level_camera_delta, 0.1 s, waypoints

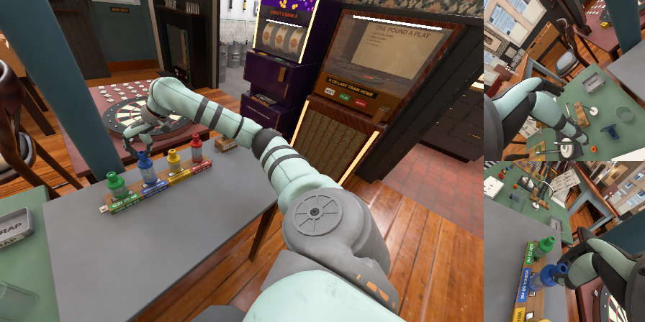R -257 366 403, 0 100 -6, -99 -1 -17, 14, tips 12 24 104, 18 51 105, 3 50 105. L -483 233 28, 0 100 0, 79 0 -61, 81, tips 13 10 103, 18 -89 104, 3 -90 105. Base. Head -52 37. Camera 517, 7 66 74, 99 -11 0

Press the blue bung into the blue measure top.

R500508500500500499487t502519494i499486495m500496499 L500500501500500500500 B500500500
